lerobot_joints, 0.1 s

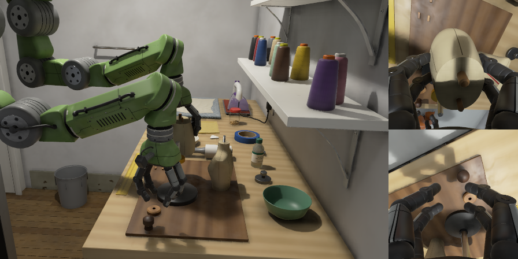R joints 6 -23 81 54 124 143 -33, 473 -241 1004, 0 0 -100, -87 50 0, 36, tips 19 -26 147, 18 26 146, -18 26 146, -18 -26 146. L joints -25 -1 82 33 43 -134 -101, 541 7 1076, 16 4 -99, 98 10 16, 66, tips 19 42 146, 18 -40 147, -18 -40 146, -18 42 146. Torso joints 812. Base. Camera 460 -918 1410, 13 94 -33, 99 -12 4
{"right_j1.pos": 6.3, "right_j2.pos": -23.4, "right_j3.pos": 80.5, "right_j4.pos": 53.6, "right_j5.pos": 123.6, "right_j6.pos": 143.3, "right_j7.pos": -33.0, "right_grip.pos": 29, "right_thumb_x.pos": 18.6, "right_thumb_y.pos": -26.2, "right_thumb_z.pos": 146.7, "right_index_x.pos": 18.4, "right_index_y.pos": 25.8, "right_index_z.pos": 146.1, "right_middle_x.pos": -18.4, "right_middle_y.pos": 25.9, "right_middle_z.pos": 146.3, "right_ring_x.pos": -18.4, "right_ring_y.pos": -25.8, "right_ring_z.pos": 146.3, "left_j1.pos": -25.5, "left_j2.pos": -1.2, "left_j3.pos": 81.6, "left_j4.pos": 33.0, "left_j5.pos": 43.4, "left_j6.pos": -133.8, "left_j7.pos": -101.3, "left_grip.pos": 53, "left_thumb_x.pos": 19.0, "left_thumb_y.pos": 42.2, "left_thumb_z.pos": 146.3, "left_index_x.pos": 18.4, "left_index_y.pos": -40.2, "left_index_z.pos": 146.5, "left_middle_x.pos": -18.4, "left_middle_y.pos": -40.3, "left_middle_z.pos": 146.3, "left_ring_x.pos": -18.4, "left_ring_y.pos": 41.7, "left_ring_z.pos": 146.4, "t1.pos": 811.7, "forward.pos": 0.0, "left.pos": 0.0, "turn_left.pos": 0.0}

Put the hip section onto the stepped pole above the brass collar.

{"right_j1.pos": 6.4, "right_j2.pos": -23.4, "right_j3.pos": 80.5, "right_j4.pos": 53.6, "right_j5.pos": 123.6, "right_j6.pos": 143.3, "right_j7.pos": -33.0, "right_grip.pos": 29, "right_thumb_x.pos": 18.6, "right_thumb_y.pos": -26.1, "right_thumb_z.pos": 146.8, "right_index_x.pos": 18.4, "right_index_y.pos": 26.2, "right_index_z.pos": 146.2, "right_middle_x.pos": -18.4, "right_middle_y.pos": 26.2, "right_middle_z.pos": 146.4, "right_ring_x.pos": -18.4, "right_ring_y.pos": -26.1, "right_ring_z.pos": 146.4, "left_j1.pos": -27.0, "left_j2.pos": 5.0, "left_j3.pos": 85.5, "left_j4.pos": 28.1, "left_j5.pos": 49.3, "left_j6.pos": -140.6, "left_j7.pos": -103.5, "left_grip.pos": 41, "left_thumb_x.pos": 18.8, "left_thumb_y.pos": 19.1, "left_thumb_z.pos": 142.3, "left_index_x.pos": 18.4, "left_index_y.pos": -1.2, "left_index_z.pos": 135.5, "left_middle_x.pos": -18.4, "left_middle_y.pos": -1.3, "left_middle_z.pos": 135.2, "left_ring_x.pos": -18.4, "left_ring_y.pos": -0.3, "left_ring_z.pos": 134.4, "t1.pos": 811.7, "forward.pos": 0.0, "left.pos": -0.1, "turn_left.pos": 0.0}
